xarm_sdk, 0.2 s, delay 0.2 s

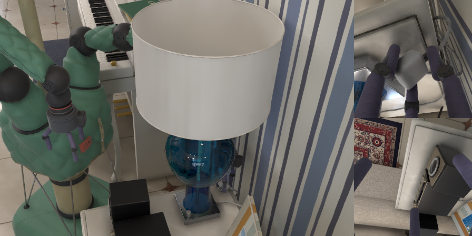R 305 -241 299, 0 0 -100, 0 100 0, 102. L 688 102 25, 15 -22 -96, 61 79 -8, 39. Camera 1009 -871 1070, -38 71 -59, 88 48 1
right.set_servo_cartesian([305.0, -241.5, 299.3, 180.0, -0.1, -180.0])
right.set_gripper_position(849)
left.set_servo_cartesian([688.0, 102.5, 25.2, -175.2, 14.5, 143.6])
left.set_gripper_position(329)

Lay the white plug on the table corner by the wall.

right.set_servo_cartesian([304.9, -241.5, 299.3, 180.0, -0.1, -180.0])
left.set_servo_cartesian([681.2, 103.6, 17.6, -175.0, 14.0, 143.6])
left.set_gripper_position(480)
